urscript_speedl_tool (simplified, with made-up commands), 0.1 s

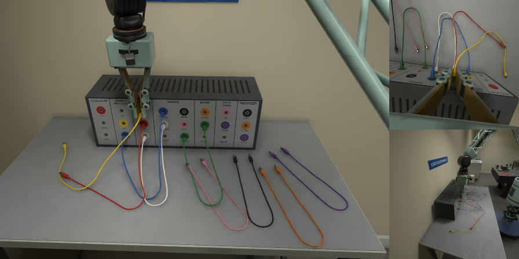R -175 446 792, 0 100 4, -100 0 3, 12. Base. Camera 619, 0 55 84, 100 0 0

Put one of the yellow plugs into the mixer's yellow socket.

speedl(in_tool([-0.041, -0.005, -0.002, -0.01, -0.05, 0.00]), a=5)
rq_move(255)
set_base([0.000, 0.000, 0.00])
